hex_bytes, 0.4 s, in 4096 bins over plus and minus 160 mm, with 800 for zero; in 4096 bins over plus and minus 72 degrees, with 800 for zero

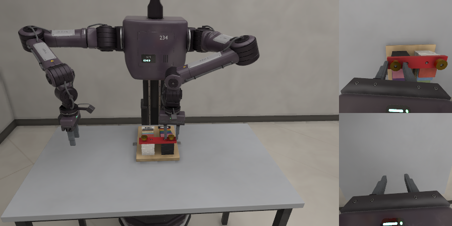R -385 582 846, 0 100 0, 8 0 -100, 49. L 26 603 917, 0 100 0, -100 0 3, 40. Base. Camera 1553, 1 47 88, 100 -3 0

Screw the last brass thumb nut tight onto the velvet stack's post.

8008008008008008008D57FD8057FB7FC802291A27800800800
